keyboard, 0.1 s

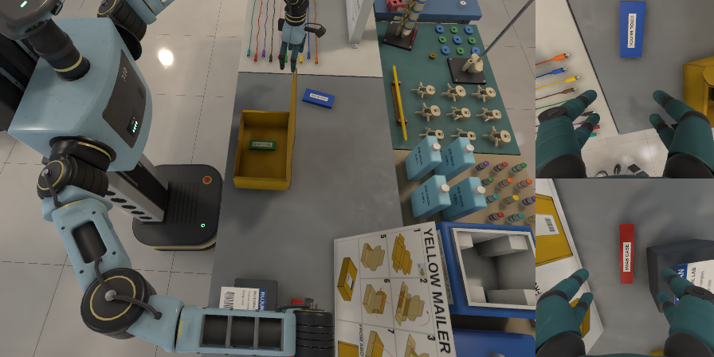R 68 719 -53, 0 100 0, -98 0 22, 93, tips 19 -55 131, 19 55 131, -19 54 131, -19 -54 131. L 74 675 723, 0 100 0, -33 0 -95, 72, tips 19 44 131, 19 -44 131, -19 -44 131, -19 44 131. Base. Camera 825, -1 92 40, 100 1 0

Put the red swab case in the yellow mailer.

R> d1 x1 L> d1 B 8 0 0.0
